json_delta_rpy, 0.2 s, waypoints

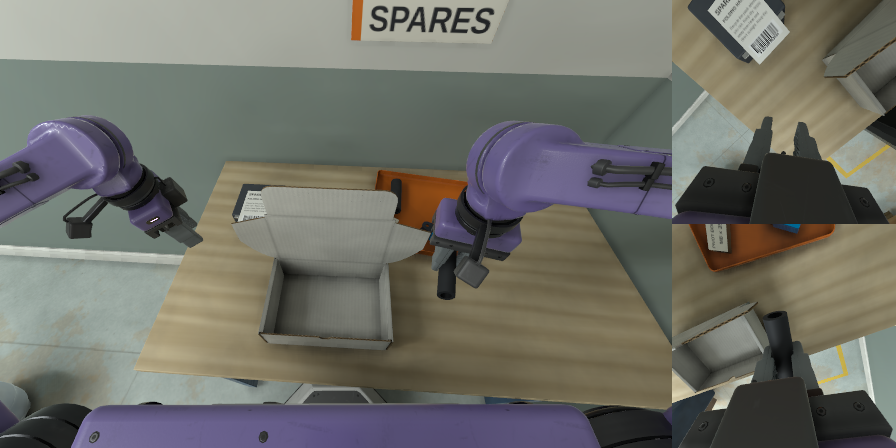R 323 -182 214, 1 0 -100, -28 -96 0, 23. L 405 275 182, 9 -15 -98, -85 -53 0, 30. Base. Head 0 54. Camera 122 -2 603, 58 0 -81, 0 -100 0

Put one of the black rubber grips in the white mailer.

{"right": {"position": {"x": -9.7, "y": 64.1, "z": -15.1}, "rotation": {"roll": 0.0, "pitch": 0.5, "yaw": 3.5}, "grip": 0.00}, "left": {"position": {"x": 0.7, "y": 1.3, "z": -0.7}, "rotation": {"roll": -0.1, "pitch": 0.0, "yaw": 0.0}}, "base": {"forward": 0.2, "left": 0.0, "turn_left": 0.0}}
